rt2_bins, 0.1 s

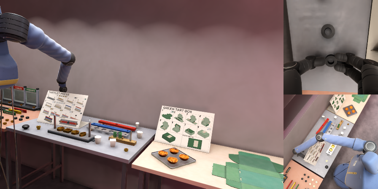R 909 7 802, 0 0 -100, -99 16 0, 21, tips 0 -24 158, 15 19 160, -15 20 160. Base. Camera -900 -1172 1419, 96 20 -17, 22 -97 7

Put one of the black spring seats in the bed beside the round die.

0 128 128 132 128 128 128 244 128 128 128 128 128 128 128 128 128 128 128 128
